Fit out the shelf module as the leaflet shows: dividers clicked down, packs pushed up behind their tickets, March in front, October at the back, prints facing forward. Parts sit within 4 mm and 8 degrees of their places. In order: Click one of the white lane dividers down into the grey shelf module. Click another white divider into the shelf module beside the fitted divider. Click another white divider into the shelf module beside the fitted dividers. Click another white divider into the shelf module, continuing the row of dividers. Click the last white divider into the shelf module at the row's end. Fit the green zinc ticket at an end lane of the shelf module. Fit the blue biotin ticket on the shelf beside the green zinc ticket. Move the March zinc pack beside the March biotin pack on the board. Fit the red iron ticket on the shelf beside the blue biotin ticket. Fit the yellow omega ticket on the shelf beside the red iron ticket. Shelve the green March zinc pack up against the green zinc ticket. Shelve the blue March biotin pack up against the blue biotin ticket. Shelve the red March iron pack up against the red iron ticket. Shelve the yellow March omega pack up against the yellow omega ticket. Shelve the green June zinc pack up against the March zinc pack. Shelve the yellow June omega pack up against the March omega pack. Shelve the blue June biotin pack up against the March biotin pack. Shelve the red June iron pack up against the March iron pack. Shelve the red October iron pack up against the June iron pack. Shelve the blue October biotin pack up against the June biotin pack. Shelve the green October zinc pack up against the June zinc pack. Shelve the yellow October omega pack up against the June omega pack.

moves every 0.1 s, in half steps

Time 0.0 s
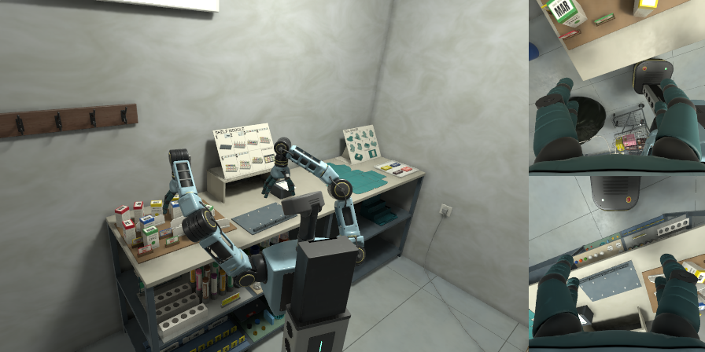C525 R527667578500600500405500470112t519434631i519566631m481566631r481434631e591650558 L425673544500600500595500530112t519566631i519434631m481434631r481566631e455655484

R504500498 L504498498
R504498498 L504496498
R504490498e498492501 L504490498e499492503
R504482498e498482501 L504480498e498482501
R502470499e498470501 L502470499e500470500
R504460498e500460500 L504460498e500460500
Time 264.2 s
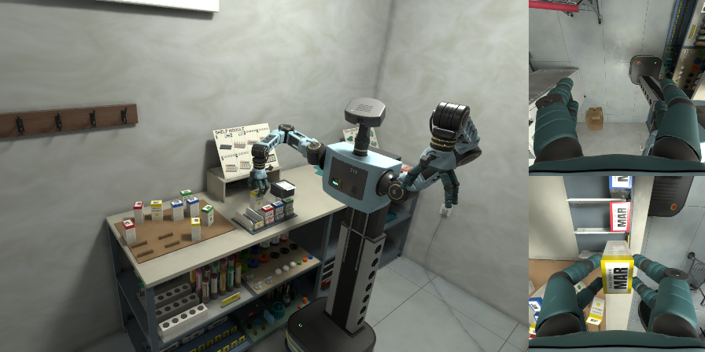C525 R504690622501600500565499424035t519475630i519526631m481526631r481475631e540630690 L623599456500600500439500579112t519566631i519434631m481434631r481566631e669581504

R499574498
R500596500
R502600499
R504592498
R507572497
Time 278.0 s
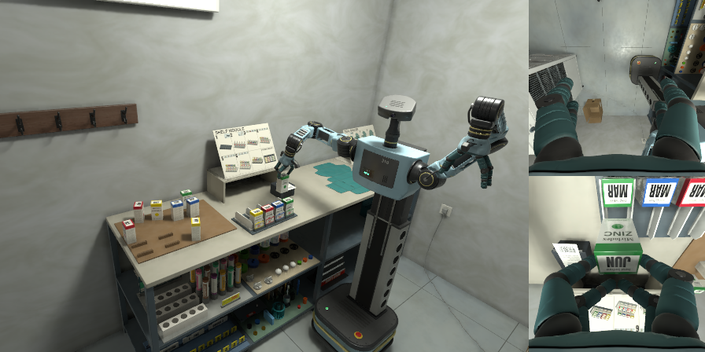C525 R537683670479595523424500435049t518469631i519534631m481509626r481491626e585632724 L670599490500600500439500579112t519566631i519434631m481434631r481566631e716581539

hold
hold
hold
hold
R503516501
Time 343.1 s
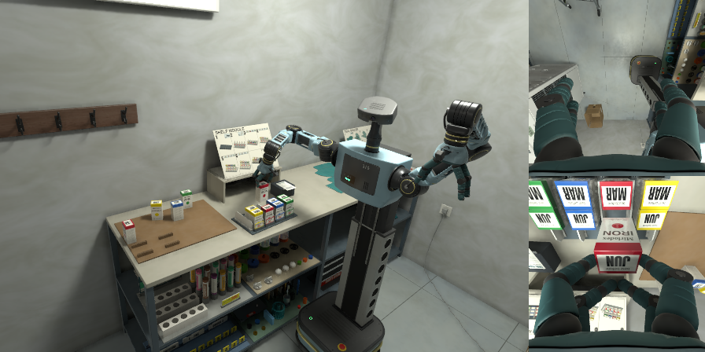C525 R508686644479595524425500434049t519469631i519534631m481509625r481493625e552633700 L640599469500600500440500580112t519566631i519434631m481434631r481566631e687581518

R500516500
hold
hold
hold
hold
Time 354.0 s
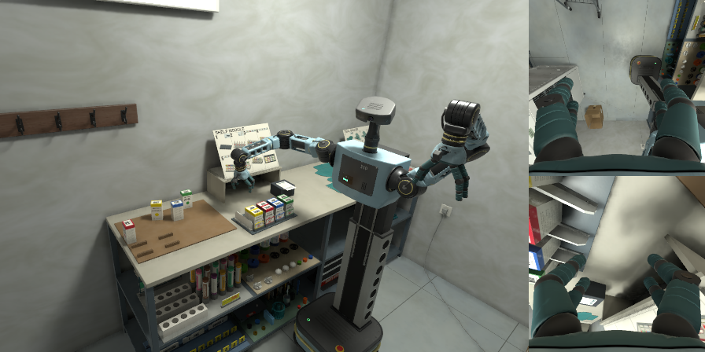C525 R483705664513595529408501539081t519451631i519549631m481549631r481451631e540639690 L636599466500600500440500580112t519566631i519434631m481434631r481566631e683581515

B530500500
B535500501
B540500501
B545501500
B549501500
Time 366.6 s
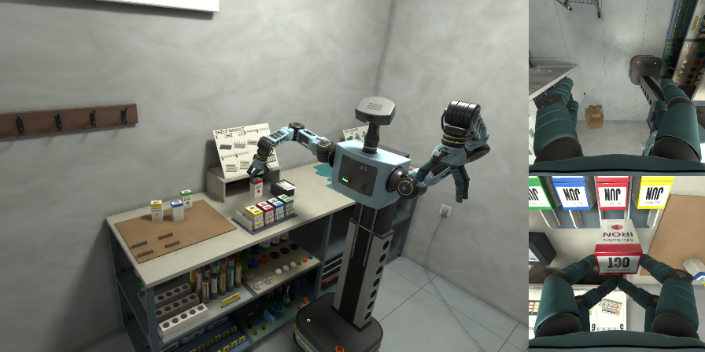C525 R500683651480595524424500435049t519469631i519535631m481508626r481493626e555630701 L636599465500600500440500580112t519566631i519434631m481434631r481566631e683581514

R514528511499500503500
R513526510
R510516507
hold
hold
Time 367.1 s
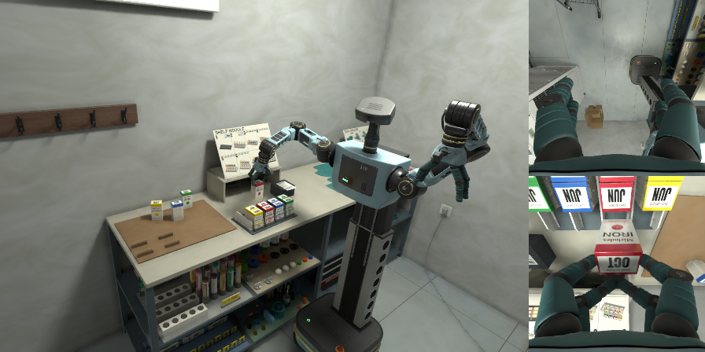C525 R502687652479595523424499435049t519469631i519535631m481508626r481493626e557629702 L636599466500600500440500580112t519566631i519434631m481434631r481566631e683581514

hold
hold
hold
R503518501
R503542501497500499500
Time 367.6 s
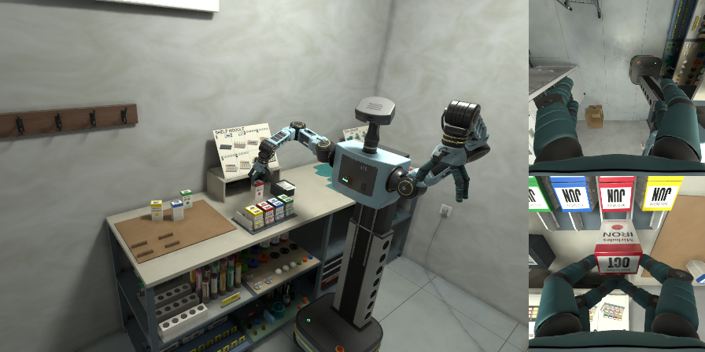C525 R502688652479595523424499435049t519469631i519535631m481508626r481493626e557629702 L636599465500600500440500580112t519566631i519434631m481434631r481566631e683581514

R503576501
R503596501
R504600498
R505590498
R509572496
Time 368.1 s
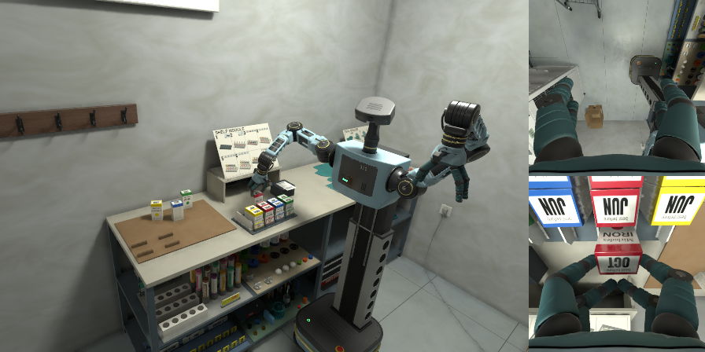C525 R502705652480595523424499435049t519469631i519535631m481508626r481493626e554630700 L636599465500600500440500580112t519566631i519434631m481434631r481566631e683581514

R510554493
R510540493
R508530494
R506522495
R504516498
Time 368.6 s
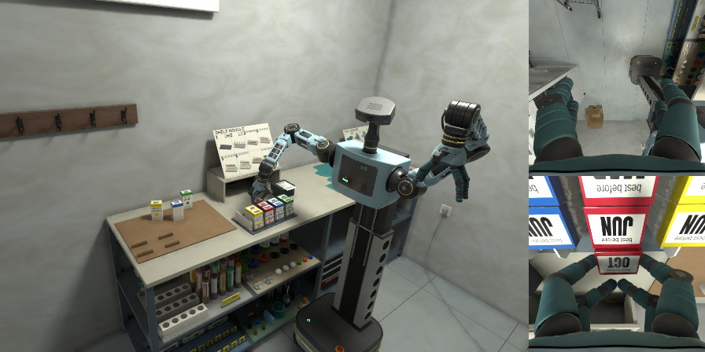C525 R503715651479595522424499435049t519469631i519535631m481508626r481493626e551632698 L636599465500600500440500580112t519566631i519434631m481434631r481566631e683581514

hold
R503504501
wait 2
Rt500513498i500479496
Rt500504499i500493499
Rt500499500i500501500m500501500r500499500
Rt500497500i500503500m500503500r500497500
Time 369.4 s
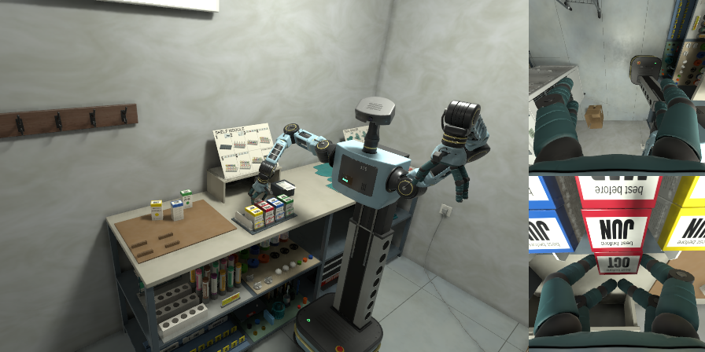C525 R503716651479595522424499435053t519468631i519537631m481509626r481492626e551632698 L636599465500600500440500580112t519566631i519434631m481434631r481566631e683581514

Rt500495500i500505500m500506501r500494501
Rt500483500i500516500m500529505r500470505
Rt500480500i500520499m500535505r500464505
Rt500488500i500512500m500531504r500468504
Rt500497500i500502500m500519501r500480501
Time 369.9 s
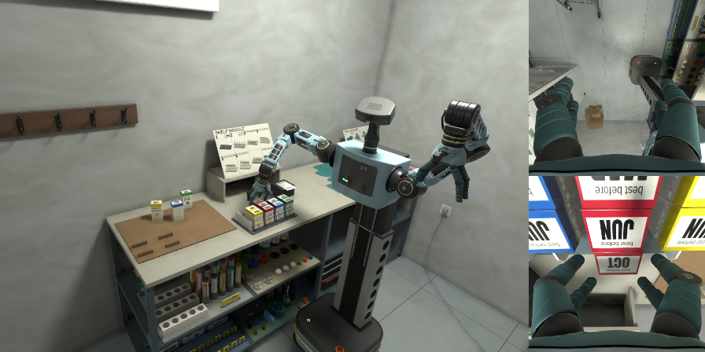C525 R503716651479595522424499435088t519449631i519554631m481542631r481458631e551632698 L636599465500600500440500580112t519566631i519434631m481434631r481566631e683581514

Ri500496500m500510500
hold
hold
Rr500498500
Rr500499500
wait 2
R503494501
R503476501
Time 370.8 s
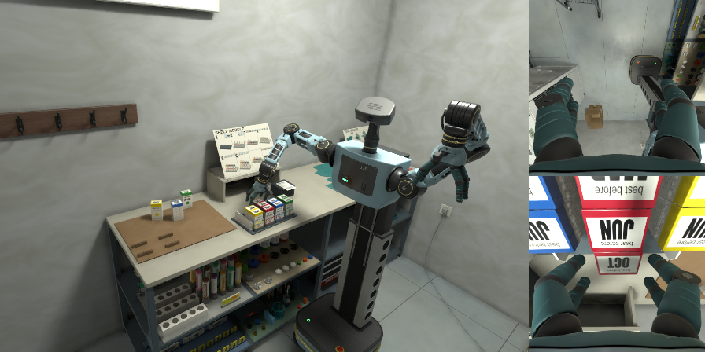C525 R503716651479595522424499435083t519450631i519549631m481548631r481451631e551632698 L636599465500600500440500580112t519566631i519434631m481434631r481566631e683581514

R502454504501504502500
R504442518501526502500
R506440537500552500500e520494511
R510458557500582500500
R511476569500600500500
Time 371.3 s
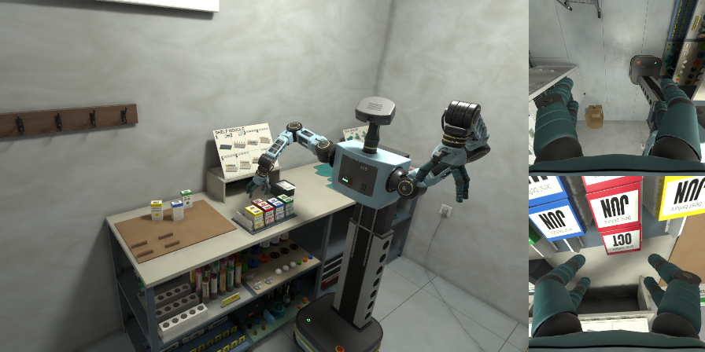C525 R504706655485595526411498454083t519451631i519549631m481549631r481451631e555630700 L636599465500600500440500580112t519566631i519434631m481434631r481566631e683581514

R511492578502610499500
R513496582502614499500
R513498582502614499500
R513498584500614500500e519496509
R513498582500612500500e519498509
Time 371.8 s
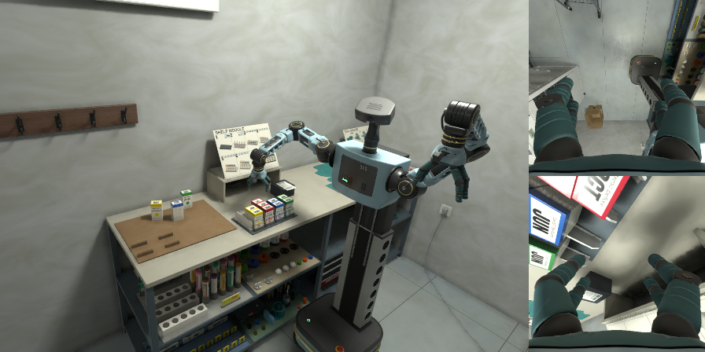C525 R507705672509595529405499532083t519451631i519549631m481549631r481451631e558628702 L636599465500600500440500580112t519566631i519434631m481434631r481566631e683581514

R513498578500606500500e522498510
R512498565500588500500
R509498549500566500500
R507498530500540500500
hold
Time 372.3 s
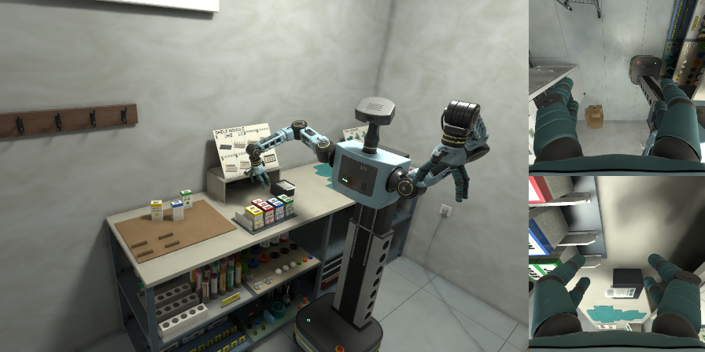C525 R509705684524595519439500579083t519451631i519549631m481549631r481451631e561627703 L636599466500600500440500580112t519566631i519434631m481434631r481566631e683581514

L504500500
hold
hold
B502500500
B507500500
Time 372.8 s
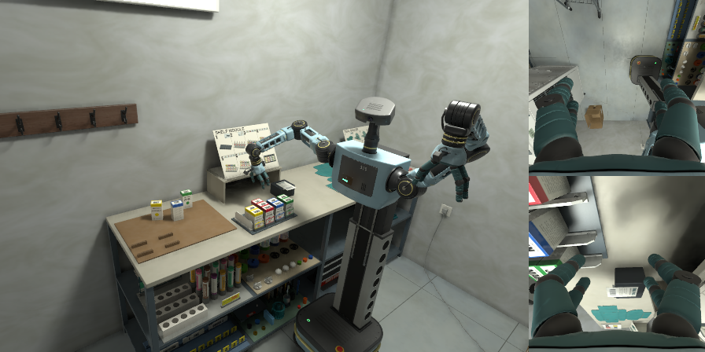C525 R509705684524595518441500581083t519451631i519549631m481549631r481451631e562627703 L636599465500600500440500580112t519566631i519434631m481434631r481566631e683581514

B514500500
B522500500
R496500495502500499500 B530500500
B537500501
B544499501
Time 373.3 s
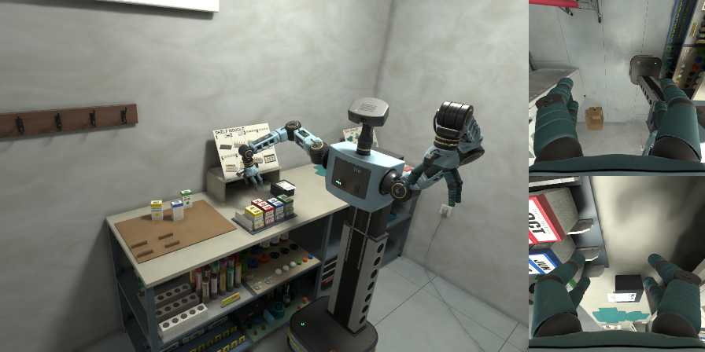C525 R497705675524595519441499581083t519451631i519549631m481549631r481451631e551627696 L625599457500600500439500580112t519566631i519434631m481434631r481566631e673581506

B549499501
B554500500
B557500500
B561500500
B563499501
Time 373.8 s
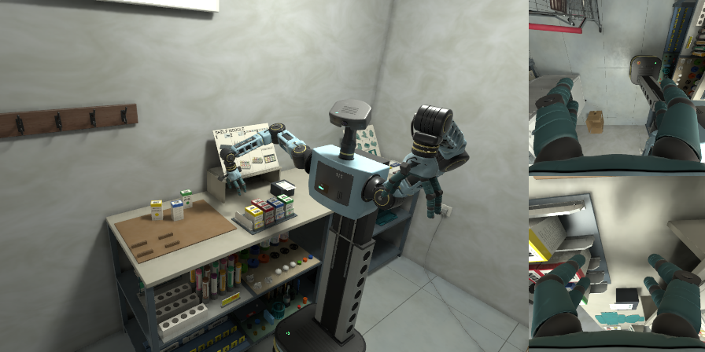C525 R473705657524595519441499581083t519451631i519549631m481549631r481451631e528627678 L601599439500600500439500579112t519566631i519434631m481434631r481566631e650581489

B564499501
R500500500 B564500501
B564500500
B562500500
B558499501
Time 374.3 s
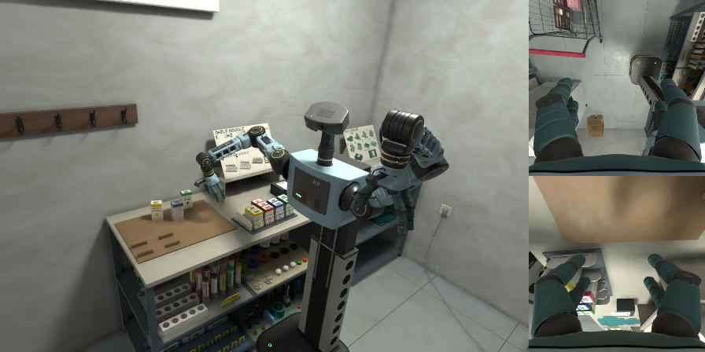C525 R446705637524595519441499581083t519451631i519549631m481549631r481451631e501627658 L575599418500600500439500579112t519566631i519434631m481434631r481566631e624581469

B555499501
B550499501
B545500500
B539500500
B532500500
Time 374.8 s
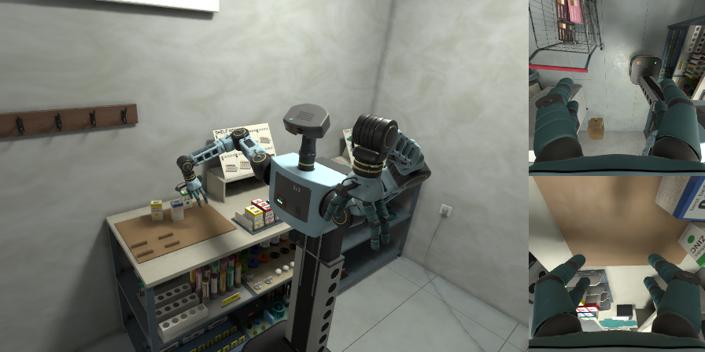C525 R427705622524595519441499580083t519451631i519549631m481549631r481451631e481627643 L556599404500600500439500579112t519566631i519434631m481434631r481566631e604581454

B525500500
B517500500
B509500500
hold
hold
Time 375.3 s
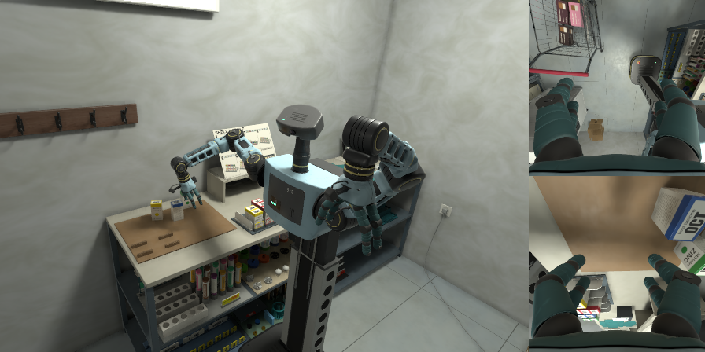C525 R422705618524595519441499580083t519451631i519549631m481549631r481451631e475627638 L551599400500600500439500579112t519566631i519434631m481434631r481566631e598581449

hold
hold
hold
hold
hold
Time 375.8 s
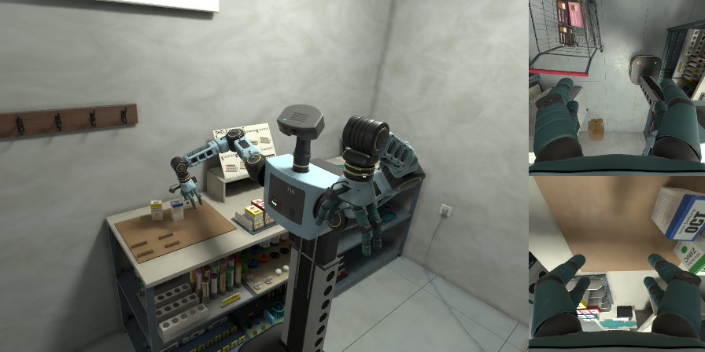C525 R422705618524595519441499580083t519451631i519549631m481549631r481451631e475627638 L551599400500600500439500579112t519566631i519434631m481434631r481566631e598581449

hold
R494498507500518500500
R483498512500540500500
R465500520500570500500
R452500526500594500500
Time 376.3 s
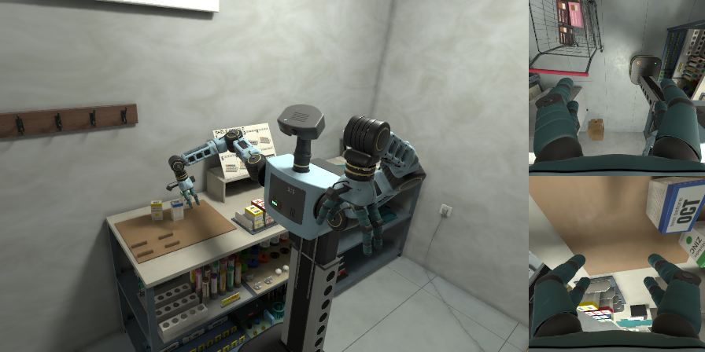C525 R419705620529595512462499593083t519451631i519549631m481549631r481451631e473628637 L551599401500600500439500579112t519566631i519434631m481434631r481566631e598581449

R446500531500610500500
R443498534500618500500
R443498534501622502500
R443498534501622502500
R445500533501620502500
